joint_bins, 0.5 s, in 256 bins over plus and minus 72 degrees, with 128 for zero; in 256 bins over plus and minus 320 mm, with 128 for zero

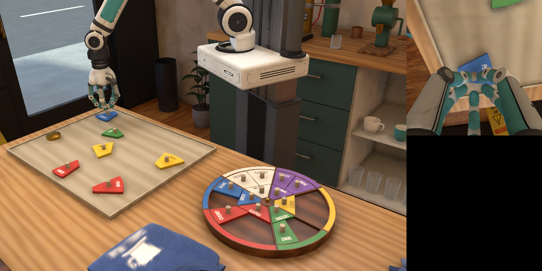R joints 23 36 110 0 34 21, 521 -196 63, 0 0 -100, 72 -69 0, 25, tips 0 -20 147, 19 -6 146, 12 17 146, -12 17 146, -19 -6 146. Torso joints 758. Base. Camera 803 1179 637, -40 -79 -47, -88 47 -3

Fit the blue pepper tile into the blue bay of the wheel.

128 133 127 128 123 128 40 128 128 128 128 128 128 128 128 128 128 128 128 128 128 128 128 128 128 128
